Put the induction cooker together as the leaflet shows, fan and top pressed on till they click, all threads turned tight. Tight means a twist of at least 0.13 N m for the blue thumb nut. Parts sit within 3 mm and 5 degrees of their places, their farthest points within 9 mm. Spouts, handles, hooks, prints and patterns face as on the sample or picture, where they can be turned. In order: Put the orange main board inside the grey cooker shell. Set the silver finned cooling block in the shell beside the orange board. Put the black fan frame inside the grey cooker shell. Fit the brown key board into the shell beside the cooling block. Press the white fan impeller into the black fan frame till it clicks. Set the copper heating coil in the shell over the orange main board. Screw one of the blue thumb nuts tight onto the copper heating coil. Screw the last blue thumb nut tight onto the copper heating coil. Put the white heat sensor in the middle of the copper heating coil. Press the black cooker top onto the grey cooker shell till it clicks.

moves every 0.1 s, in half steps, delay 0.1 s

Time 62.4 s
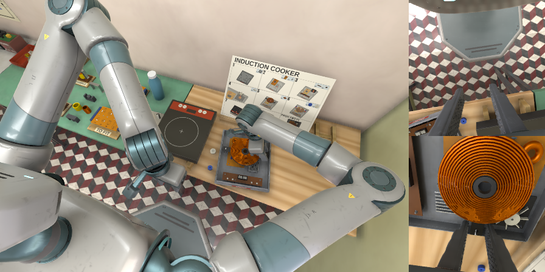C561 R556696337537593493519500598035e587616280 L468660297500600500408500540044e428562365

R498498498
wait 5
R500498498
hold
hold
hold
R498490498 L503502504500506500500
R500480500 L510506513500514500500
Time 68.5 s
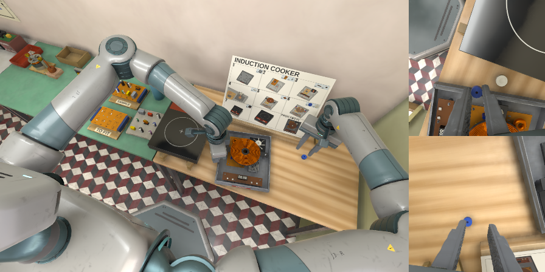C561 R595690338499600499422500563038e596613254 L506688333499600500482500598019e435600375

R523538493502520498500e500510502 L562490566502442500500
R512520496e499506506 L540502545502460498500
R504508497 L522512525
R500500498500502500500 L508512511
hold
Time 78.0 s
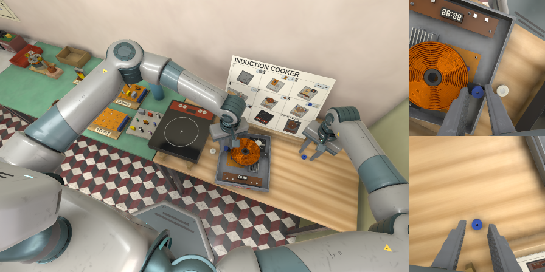C561 R599697337500600500430500572038e596616253 L516692344499600500407500463028e440602372

L498498498500440498500
hold
L498498500500492500482
Le504498497
hold
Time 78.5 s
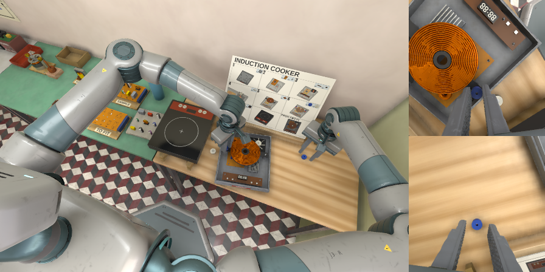C561 R599697337500600500430500572038e596616253 L516692344500600500426500433019e439602372

hold
L498498500500508500500
L498498500500544500500
L498498500500586500500
L498498500500620500500e498514502
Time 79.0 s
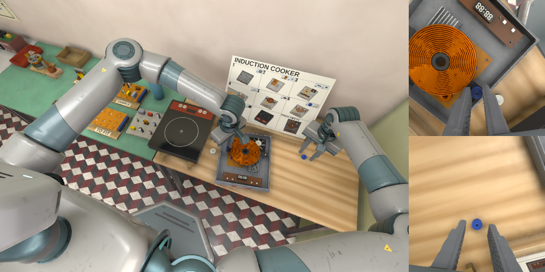C561 R599697337500600500430500572038e596616253 L516692344500600500419500441019e439601372

L498496500500638500500
L500496500500644500500
L500496500500646500500e504516499
L500496500500646500500
L500496500500644500500
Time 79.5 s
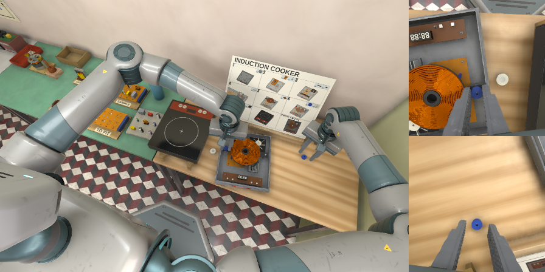C561 R599697337500600500430500572038e596616253 L516692344500600500404500529019e439604373

L500496500500644500500e502512500
L500496500500640500500
L500496500500616500500
L500496500500588500500
L500496500500566500500
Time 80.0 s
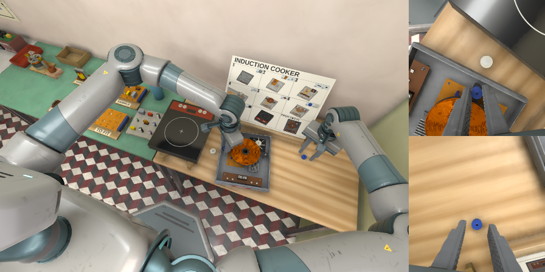C561 R599697337500600500430500572038e596616253 L516692344500600500463500593019e439606373

L500496500500554500500
L500496500500550500500
L500496500500554500500e504500497
L500496500500578498500
L500496500500606498500
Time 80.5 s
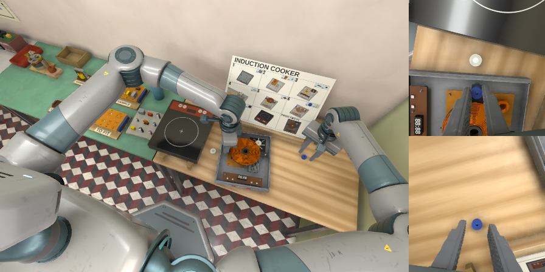C561 R599697337500600500430500572038e596616253 L516692344499600500501500600019e439607374

L500496500500628498500e502508500
L500496500500638498500
L500496500500642498500
L500496500498644500500e500508500
L500496498498646500500
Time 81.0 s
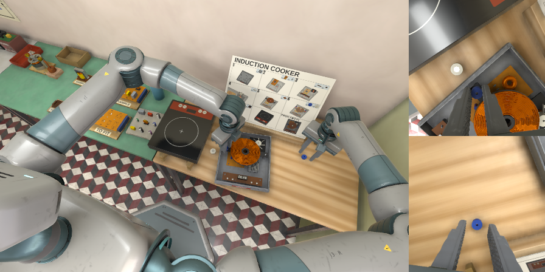C561 R599697337500600500430500572038e596616253 L516692344500600500577500564019e438608374

L500496498498646500500
L500496498498646500500e500510500
L500496498498646500500
L500496498498646500500
L500496498500646500500e500506500
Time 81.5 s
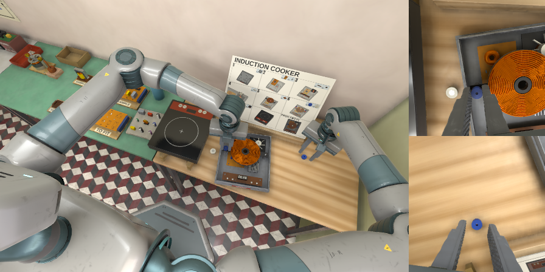C561 R599697337500600500430500572038e596616253 L516692344500600500596500472019e438609374

L500496498500646500500
L498496498500646500500
L498496498500646500500
Re501502506 L498496498500638500500e502504500
L498496500500602500500
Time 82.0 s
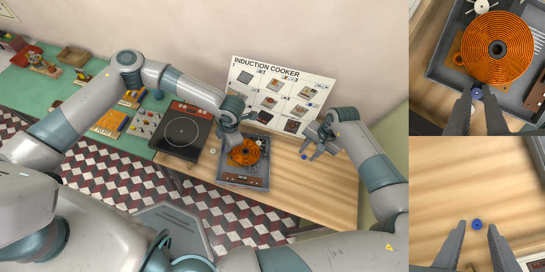C561 R599697337500600500430500572038e596615253 L516692344500600500529500404019e438611374

hold
hold
L498496500500508500500
hold
hold
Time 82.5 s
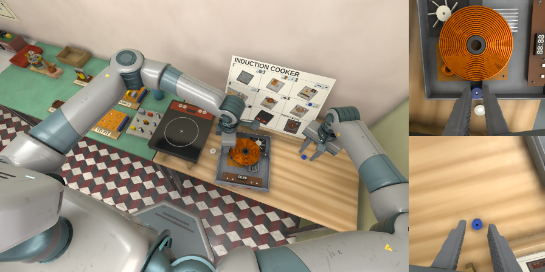C561 R599697337500600500430500572038e596615253 L516692344500600500495500400019e438611374

hold
L498496500500500500510
L498496500500500500508
hold
hold
L498498498500492500500
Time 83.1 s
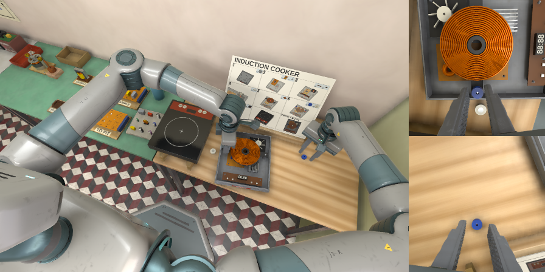C561 R599697337500600500430500572038e596615253 L516692344500600500494500400027e438611374

L498498498500456500500
L498498498500414500500
L498498498500378500500e504496497
L498498498500362500500
L498498498500356500500
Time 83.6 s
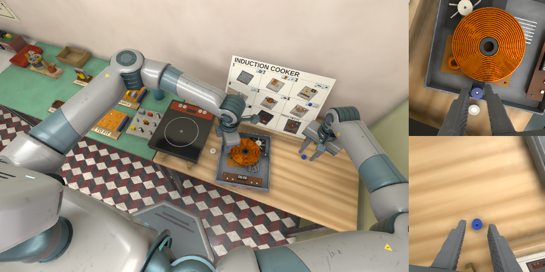C561 R599697337500600500430500572038e596615253 L516692344500600500529500404027e438611374

L498498498500356500500
L498498498502356500500e504494497
Re499510504 L498498500502354500500
L498498498502354500500
L498498498500354500500
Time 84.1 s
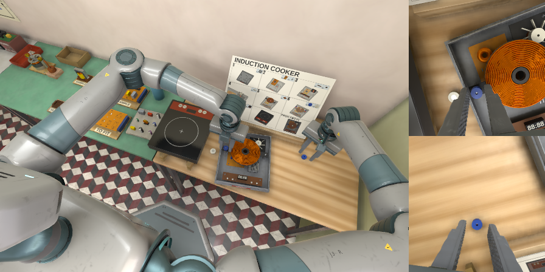C561 R599697337500600500430500572038e596615253 L516692344499600500595500470027e438609374

L498498500500354500500e504494497
L498498500500354500500
L498498500502354500500
L498498498502356500500
L498498498500356500500e504496497
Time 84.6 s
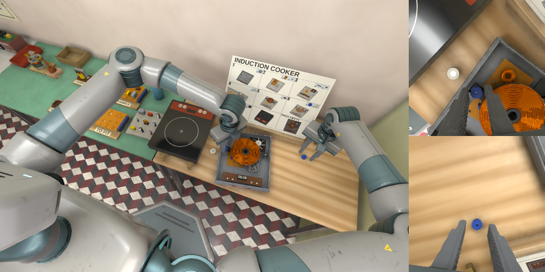C561 R599697337500600500430500572038e596615253 L516692344499600500578500563027e438608374

L498498498500356500500
L498498498500354500500
L498498498500354500500e502490498
L498498498500354500500
L498498500500354500500
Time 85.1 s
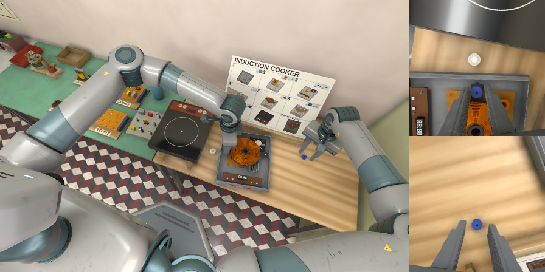C561 R599697337500600500430500572038e596616253 L516692344499600500491500600027e439607373

L498498500502354500500
L498498500502354500500e502494498
L498496498502354500500
L498496498500354500500e505486495
L498496498500354498500
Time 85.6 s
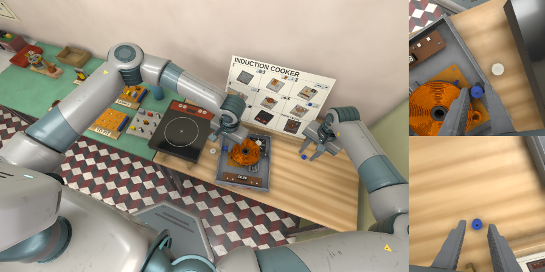C561 R599697337500600500430500572038e596616253 L516692344499600500412499548027e439605373

L498498498500356498500
L498498498500356498500
L498498500500362500500e505490495
L498498500500398500500
L498498500500440500500
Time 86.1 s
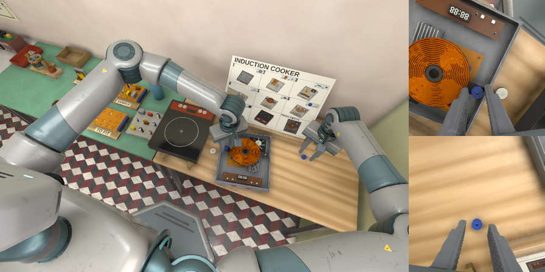C561 R599697337500600500430500572038e596616253 L516692344500600500411500454027e439602373

hold
L498498498500492500482
hold
hold
hold
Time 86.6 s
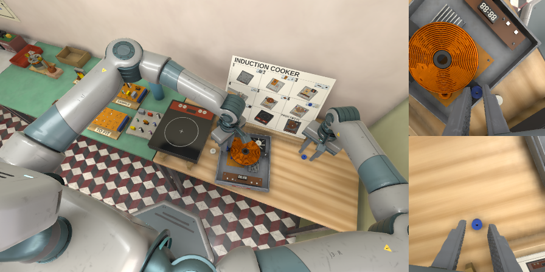C561 R599697337500600500430500572038e596616253 L516692344499600500426500433019e440601372

L500498498500508500500
L500498498500544500500
L500498498500586500500
L500498498500620498500e500514502
L500498498500638498500
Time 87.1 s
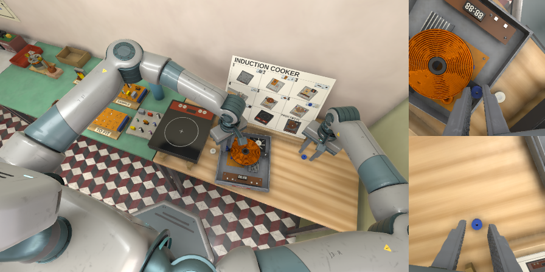C561 R599697337500600500430500572038e596616253 L516692344499600500412499453019e440602372

L498498498500644498500
L498498498500646500500
L500498498500648500500e498518502
L500498498498646500500
L500498498498646500500e502514500
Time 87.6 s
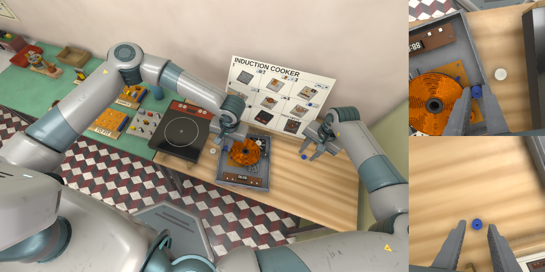C561 R599697337500600500430500572038e596616253 L516692344500600501411499546019e439605373

L500498498498646500500
L500498498500646500500e500510500
L500498498500646498500
L500498498500646498500e502508500
L498498498500646500500
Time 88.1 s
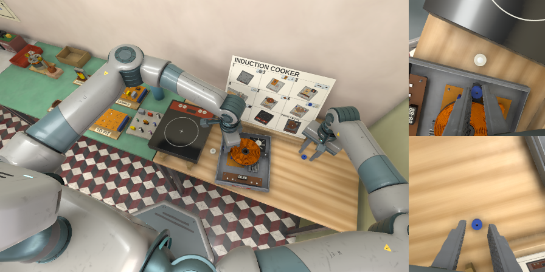C561 R599697337500600500430500572038e596616253 L516692344499600500489500599019e439607373

L498498498498646500500
L498498498498646500500
L498498498498646500500e502512500
L498498498498646500500
L498498498498646500500
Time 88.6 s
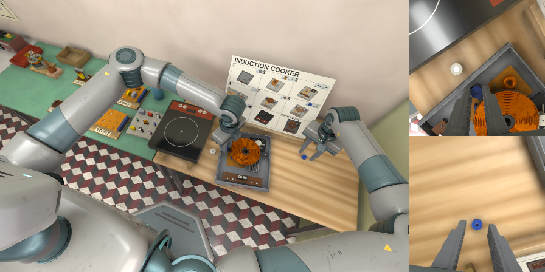C561 R599697337500600500430500572038e596616253 L516692344500600500577500564019e438608374

L498498498498646500500e500508500
L498498498498646500500
L500498498498646500500
L500498498500646500500e500508500
L500498498500646500500
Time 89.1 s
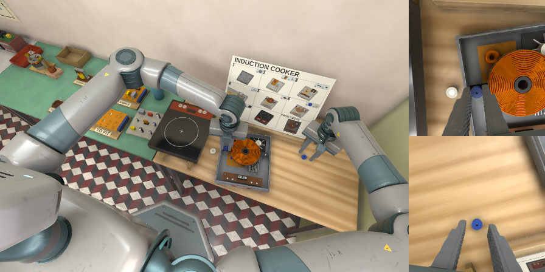C561 R599697337500600500430500572038e596616253 L516692344500600500596500471019e438610374

L500498498500644500500
L500498498500644500500
L500498498500646500500e502504498
L498498498500640500500
L498498498500602500500
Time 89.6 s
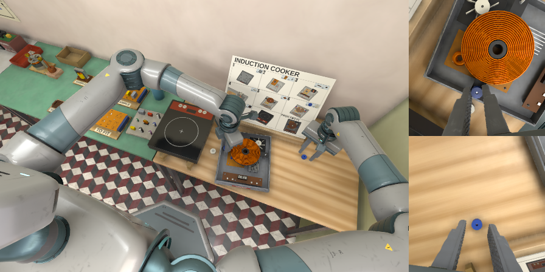C561 R599697337500600500430500572038e596615253 L516692344500600500530500405019e438611374

L500498498500560500500
hold
hold
hold
hold
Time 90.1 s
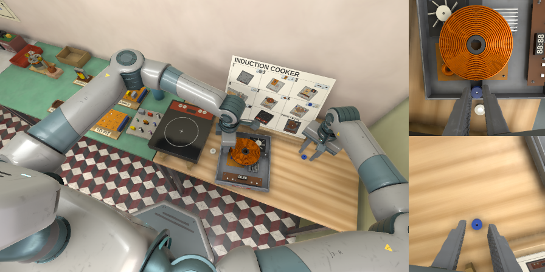C561 R599697337500600500430500572038e596615253 L516692344500600500494500400019e438611374

L500498498500500500510
L500498498500498500509
hold
L496498501
L496498501500492498500
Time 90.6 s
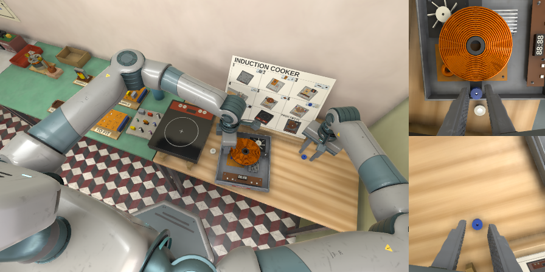C561 R599697337500600500430500572038e596615253 L517692344499600500495500400028e438611374

L496498501500456498500
Re499502508 L498498500500414498500e502498500
L498498500500380500500
L498496500500364500500
L498496498500358500500e504496497
